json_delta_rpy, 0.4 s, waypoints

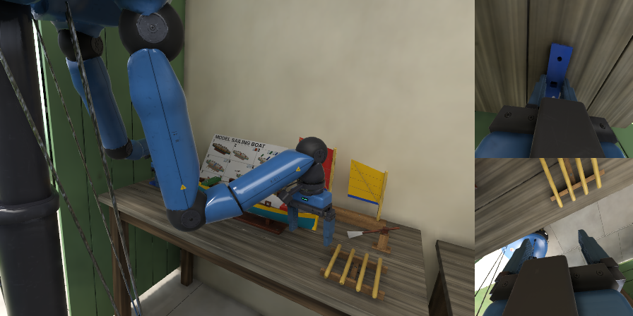R 433 -398 162, 13 -7 -99, 0 -100 7, 94. L 470 459 14, 0 0 -100, -97 -26 0, 31. Base. Camera -177 -715 529, 68 68 -26, 72 -69 7

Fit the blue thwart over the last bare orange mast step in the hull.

{"right": {"position": {"x": 0.5, "y": -0.5, "z": -0.5}}, "left": {"position": {"x": 0.6, "y": -0.9, "z": 17.5}, "rotation": {"roll": 0.0, "pitch": -0.1, "yaw": 0.0}, "grip": 0.00}, "base": {"forward": 0.4, "left": -0.1, "turn_left": 0.0}}
